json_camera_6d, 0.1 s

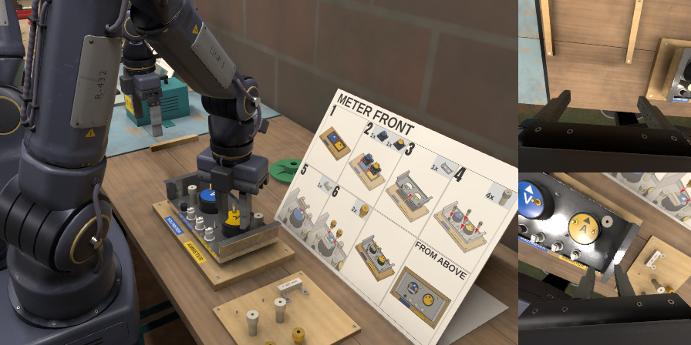R -44 79 848, 0 87 49, 90 21 -38, 31. L -255 -116 1118, 1 87 49, 53 41 -74, 110. Base. Camera 595, 0 -87 -49
{"right": {"position": [-0.044, 0.079, 0.848], "rotation": [0.436, -0.440, 0.785, 0.900, 0.215, -0.379], "gripper": 0.031}, "left": {"position": [-0.255, -0.116, 1.118], "rotation": [0.848, -0.266, 0.459, 0.530, 0.413, -0.740], "gripper": 0.110}, "base": [0.000, 0.000, 0.000]}

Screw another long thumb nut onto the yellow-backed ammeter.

{"right": {"position": [-0.015, 0.102, 0.806], "rotation": [0.313, -0.462, 0.830, 0.950, 0.153, -0.273], "gripper": 0.031}, "left": {"position": [-0.255, -0.116, 1.118], "rotation": [0.848, -0.266, 0.459, 0.530, 0.414, -0.740], "gripper": 0.110}, "base": [0.000, 0.000, -0.001]}
